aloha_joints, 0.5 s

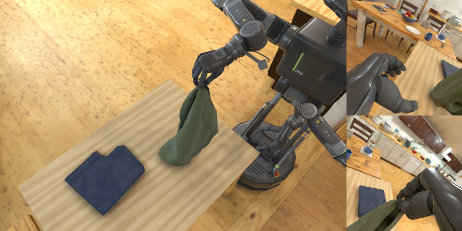R joints -46 146 75 92 65 -83 76, 577 -200 1314, 40 -15 -91, 85 -32 42, 0, tips 16 37 124, 22 51 126, 4 47 126, -12 47 122, -27 49 110. L joints 54 34 -83 139 -8 -95 149, 407 24 1003, 55 -66 -50, -77 -64 0, 69, tips 15 -5 125, 21 -89 125, 4 -89 125, -12 -90 122, -27 -88 109. Torso joints 320. Base. Camera 1005 124 1965, -36 -39 -85, -72 69 -1
[0.940, 0.588, -1.440, 2.419, -0.148, -1.660, 2.594, 0.72, 0.015, -0.005, 0.125, 0.021, -0.089, 0.125, 0.004, -0.089, 0.125, -0.012, -0.090, 0.122, -0.027, -0.088, 0.109, -0.804, 2.547, 1.317, 1.611, 1.135, -1.448, 1.320, 0.00, 0.016, 0.037, 0.124, 0.022, 0.051, 0.126, 0.004, 0.047, 0.126, -0.012, 0.047, 0.122, -0.027, 0.049, 0.110, 0.320, 0.000, 0.000, 0.000]

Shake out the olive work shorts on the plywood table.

[0.936, 0.590, -1.444, 2.419, -0.154, -1.657, 2.596, 0.72, 0.015, -0.004, 0.125, 0.021, -0.089, 0.125, 0.004, -0.089, 0.125, -0.012, -0.090, 0.122, -0.028, -0.093, 0.108, -0.963, 2.559, 1.544, 1.632, 1.036, -1.545, 1.271, 0.00, 0.021, 0.078, 0.100, 0.017, 0.024, 0.111, 0.005, 0.034, 0.118, -0.012, 0.047, 0.122, -0.027, 0.050, 0.110, 0.321, 0.000, 0.000, 0.000]
